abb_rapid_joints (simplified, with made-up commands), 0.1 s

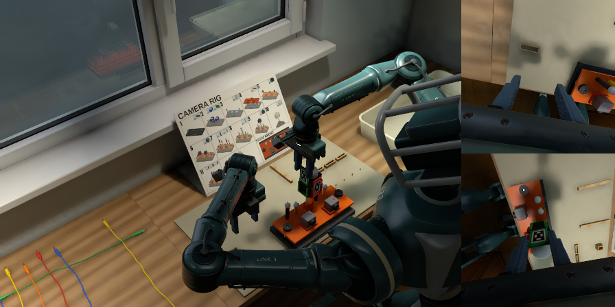R joints 119 9 -101 93 -62 84 -11, 396 33 236, 0 0 -100, 100 0 0, 33. L joints 103 59 -98 117 98 -90 -122, 402 242 160, 0 0 -100, 1 -100 0, 58. Torso joints 300. Base. Camera -318 773 1188, 62 -43 -65, -61 -79 -5
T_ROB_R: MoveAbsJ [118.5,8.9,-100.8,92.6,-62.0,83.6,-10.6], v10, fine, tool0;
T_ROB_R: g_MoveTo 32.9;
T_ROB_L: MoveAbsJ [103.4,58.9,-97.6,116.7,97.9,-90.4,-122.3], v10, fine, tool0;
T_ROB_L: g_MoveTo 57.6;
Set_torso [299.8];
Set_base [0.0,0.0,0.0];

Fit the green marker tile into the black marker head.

T_ROB_R: MoveAbsJ [118.1,8.9,-101.1,93.0,-62.5,83.1,-10.3], v30, fine, tool0;
T_ROB_R: g_MoveTo 24.8;
Set_base [0.1,0.1,0.0];
